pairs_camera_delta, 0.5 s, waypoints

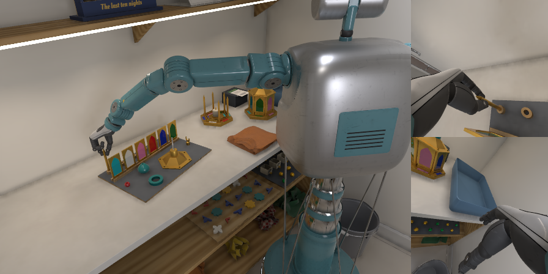R 694 -183 1432, 6 87 50, -8 -49 87, 96, tips 15 -12 123, 21 106 124, 4 106 125. L -411 64 1188, 1 87 49, 100 -3 3, 0, tips 15 -36 124, 16 -56 126, 7 -44 68. Base. Camera 733, -6 -87 -50

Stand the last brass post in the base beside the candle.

R: position x=+0 y=+0 z=+0 | L: position x=+0 y=-17 z=-8 rotation rx=+0.0 ry=+0.4 rz=+0.3 thumb thumb_x=+2 thumb_y=-11 thumb_z=-4 index index_x=+2 index_y=+12 index_z=-4 middle middle_x=+0 middle_y=+0 middle_z=-4 | base forward=+0 left=+0 turn_left=+0.0
